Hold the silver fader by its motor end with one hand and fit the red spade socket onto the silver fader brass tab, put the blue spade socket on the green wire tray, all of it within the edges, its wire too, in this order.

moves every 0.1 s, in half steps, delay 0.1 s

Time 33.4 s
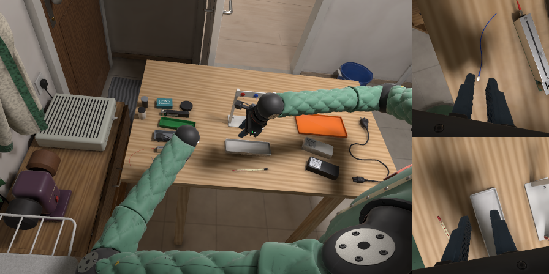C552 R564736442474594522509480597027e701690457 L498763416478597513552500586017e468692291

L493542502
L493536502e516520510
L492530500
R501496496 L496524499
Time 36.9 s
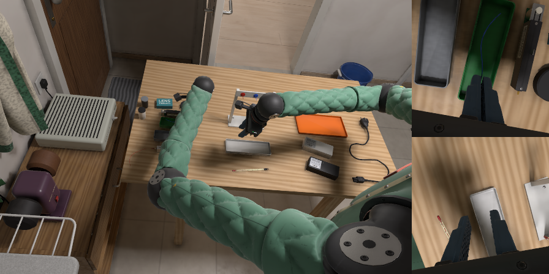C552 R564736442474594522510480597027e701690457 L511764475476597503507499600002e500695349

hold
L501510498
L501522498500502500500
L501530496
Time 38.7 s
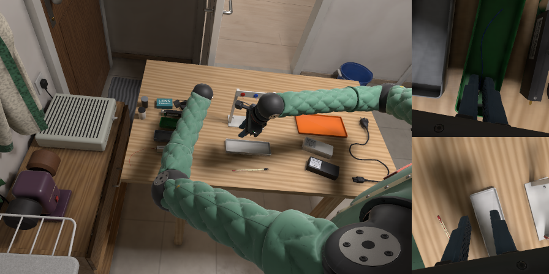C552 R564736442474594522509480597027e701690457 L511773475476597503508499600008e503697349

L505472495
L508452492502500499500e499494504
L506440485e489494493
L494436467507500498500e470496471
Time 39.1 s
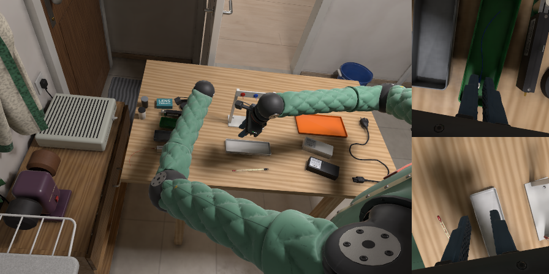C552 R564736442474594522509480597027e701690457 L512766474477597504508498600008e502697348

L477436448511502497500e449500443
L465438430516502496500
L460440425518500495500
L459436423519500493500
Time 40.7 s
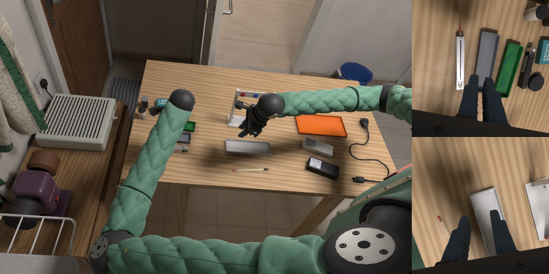C552 R564736442474594522509480597027e701690457 L496736441485594530509471595008e473694302

hold
hold
hold
hold
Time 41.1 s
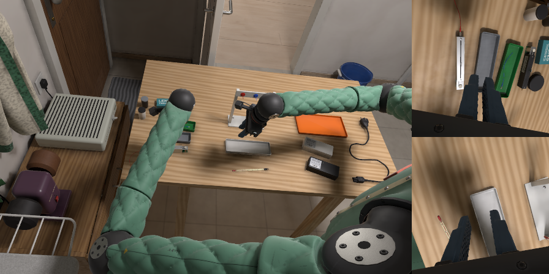C552 R564736442474594522509480597027e701690457 L496736441485594530509471595008e473694302

hold
hold
hold
hold
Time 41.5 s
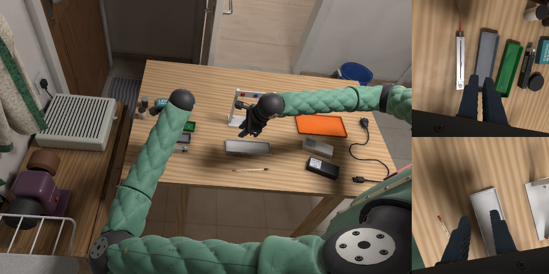C552 R564736442474594522509480597027e701690457 L496736441485594530509471595008e473694302

done
